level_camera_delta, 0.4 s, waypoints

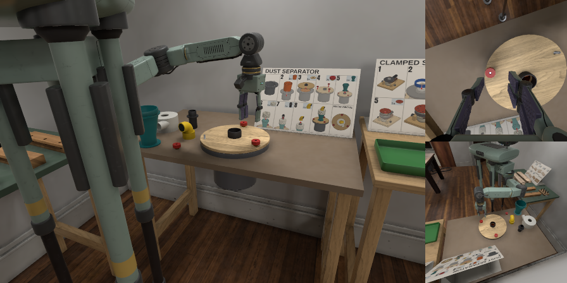R 125 285 889, 0 100 0, -75 0 66, 48. Base. Camera 437, -2 40 92, 100 5 0

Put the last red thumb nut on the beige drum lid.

R410516521500431500500 B500500500
